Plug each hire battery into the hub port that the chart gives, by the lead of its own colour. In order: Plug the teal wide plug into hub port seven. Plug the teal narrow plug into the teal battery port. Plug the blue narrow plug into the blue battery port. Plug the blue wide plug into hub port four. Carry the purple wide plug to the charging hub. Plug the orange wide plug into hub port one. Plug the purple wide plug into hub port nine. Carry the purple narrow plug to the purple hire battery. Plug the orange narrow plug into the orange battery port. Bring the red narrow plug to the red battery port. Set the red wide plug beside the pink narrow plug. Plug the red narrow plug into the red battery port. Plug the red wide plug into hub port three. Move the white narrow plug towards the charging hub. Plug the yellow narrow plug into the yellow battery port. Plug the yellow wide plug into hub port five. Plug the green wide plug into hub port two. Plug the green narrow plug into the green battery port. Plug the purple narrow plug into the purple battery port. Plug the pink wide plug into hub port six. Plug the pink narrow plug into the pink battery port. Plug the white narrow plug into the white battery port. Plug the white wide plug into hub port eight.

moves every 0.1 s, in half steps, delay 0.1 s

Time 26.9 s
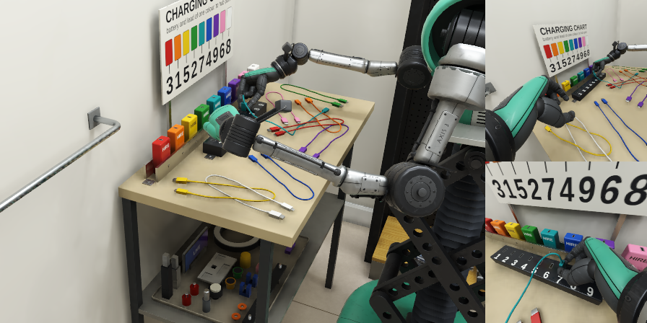C530 R511677633472576442407492535002t519536624i515560627m507545562r490543556l478542551e628643632 L504648528518579559553542427014t515474625i515433625m506456575r490460566l478461559e585643472

R503514497
hold
hold
hold
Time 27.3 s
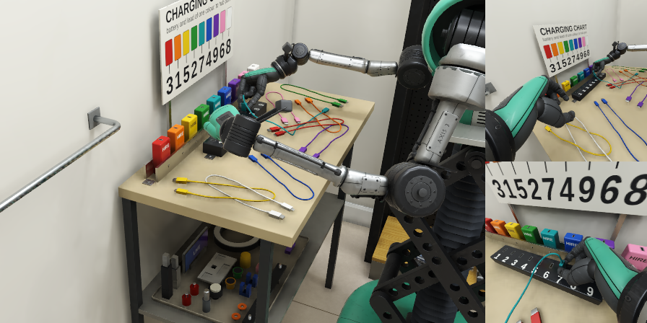C530 R511677633472576442407492535002t519536624i515560627m507545562r490543556l478542551e628643632 L504648528518579559553542427014t515474625i515433625m506456575r490460566l478461559e585643472

hold
R502508499t498517494i504480493
R502502499t500499500i500499500
R502500499i499501500
R502500499t500499500i499501500
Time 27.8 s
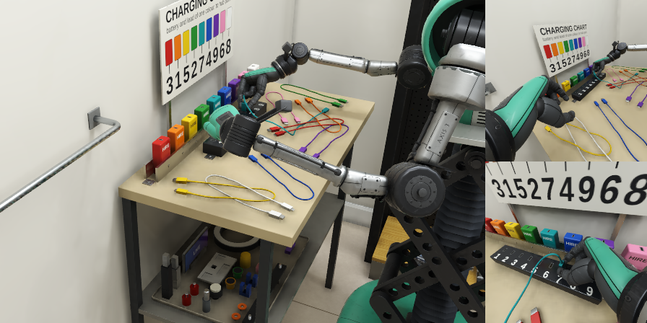C530 R511677633472577442407492535003t519535624i517561627m507545562r490543556l478542551e628643632 L504648528518579559553542427014t515474625i515433625m506456575r490460566l478461559e585643472

R503496501t499499499i499501499
R504488505t500498500i500502499
R507478510t498492500i499507498m500499504r500498504l500499503
R509468516t497493501m500500505
